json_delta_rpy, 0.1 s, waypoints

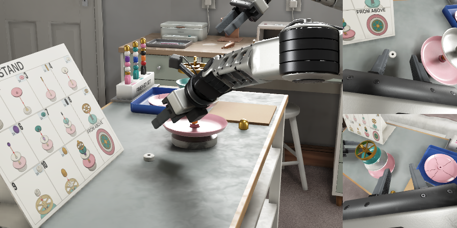R 505 -296 270, 64 42 -64, 55 -83 0, 42. L 598 53 107, 64 -42 -64, -55 -83 0, 48. Base. Camera 352 1195 484, 19 -94 -30, -98 -20 0

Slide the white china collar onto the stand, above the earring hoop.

{"right": {"position": {"x": 0.3, "y": 0.5, "z": -0.7}, "rotation": {"roll": 0.0, "pitch": -0.4, "yaw": 0.0}, "grip": 0.37}, "left": {"position": {"x": 12.8, "y": 11.1, "z": -53.7}, "rotation": {"roll": -0.1, "pitch": 0.0, "yaw": 2.0}}, "base": {"forward": -0.2, "left": 0.0, "turn_left": 0.0}}
